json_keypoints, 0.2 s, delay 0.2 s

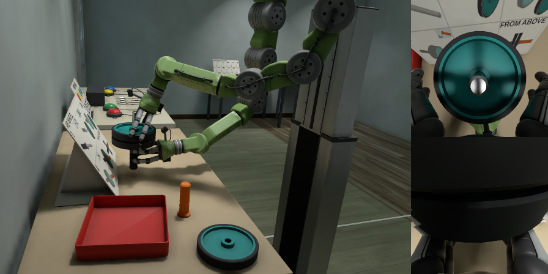R 612 -126 83, 99 -3 -12, -3 -100 0, 23, tips 18 -20 146, 18 19 146, -18 20 146, -18 -20 146. L 606 -124 172, 40 -6 -91, -16 -99 -1, 126, tips 18 98 130, 18 -99 131, -18 -98 131, -18 98 131. Base. Camera 737 1020 536, -32 -90 -31, -95 31 7
{"right": {"points": [492.7, -122.6, 97.3, 612.5, -105.2, 82.8, 611.1, -147.7, 82.8], "thumb": [17.7, -19.6, 146.0], "index": [18.4, 19.0, 145.7], "middle": [-18.4, 20.1, 145.9], "ring": [-18.4, -19.6, 145.8]}, "left": {"points": [557.2, -117.5, 281.8, 593.6, -196.3, 171.4, 617.7, -52.2, 173.1], "thumb": [18.4, 98.2, 129.6], "index": [18.4, -99.0, 131.0], "middle": [-18.4, -98.4, 131.3], "ring": [-18.4, 97.8, 131.5]}, "base": [0.0, 0.0, 0.000]}

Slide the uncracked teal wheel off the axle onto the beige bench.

{"right": {"points": [492.5, -122.5, 98.3, 612.0, -112.4, 83.9, 611.1, -140.4, 83.9], "thumb": [17.6, 10.8, 130.8], "index": [19.4, -25.6, 114.1], "middle": [-17.4, -23.9, 118.9], "ring": [-17.4, 22.4, 121.7]}, "left": {"points": [555.7, -116.5, 279.5, 592.2, -195.5, 169.2, 616.4, -51.4, 170.8], "thumb": [18.4, 89.2, 136.6], "index": [18.4, -91.0, 135.0], "middle": [-18.4, -90.4, 135.3], "ring": [-18.4, 89.8, 136.5]}, "base": [0.1, -0.2, 0.000]}
